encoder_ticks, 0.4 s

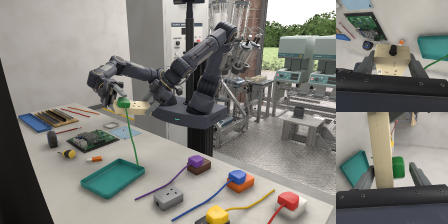R joints -4 69 41 45 12 49 5, 660 165 227, 12 94 -33, -8 34 94, 72. L joints 21 20 18 97 14 35 -40, 565 203 195, 51 -47 -72, 41 87 -28, 66. Torso joints 452. Camera 1241 934 502, -71 -63 -32, -66 75 -3
2007,2836,2511,2564,2182,2609,2102,72,2290,2277,2257,3150,2208,2445,1593,66,452

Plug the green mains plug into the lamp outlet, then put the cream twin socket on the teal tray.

2099,2751,2528,2651,2201,2643,2087,72,2293,2275,2260,3152,2212,2443,1589,56,452
